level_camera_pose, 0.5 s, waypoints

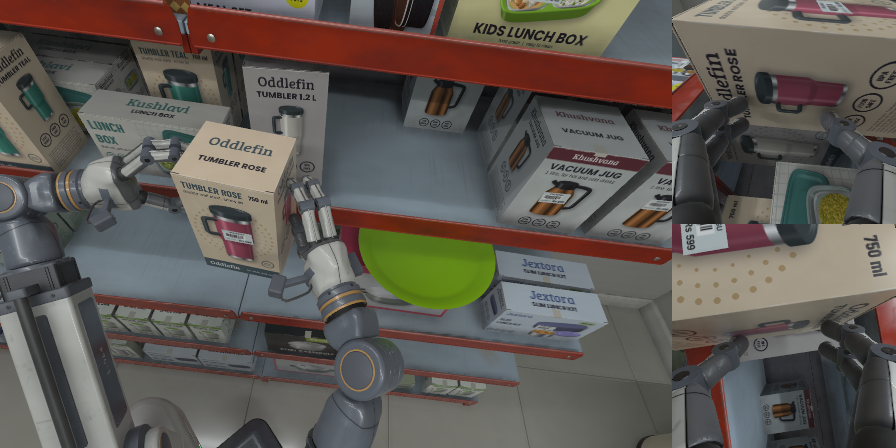R -23 402 331, -40 -7 91, 10 -99 -3, 69, tips 0 -43 145, 12 43 146, -12 42 146. L -186 402 378, 98 -4 22, 5 100 -2, 68, tips 0 44 145, 12 -41 146, -12 -42 147. Camera 869, 7 80 60, 100 -8 0
R494600333460493591510401497069t500500500i500500500m500500500 L453601345598496522505600498068t500500500i500500500m500500500

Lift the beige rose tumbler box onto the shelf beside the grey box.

R523587332470495595510401498071t500497500i500499501 L487587343597495523506600499070t500498501i500494501m500499500
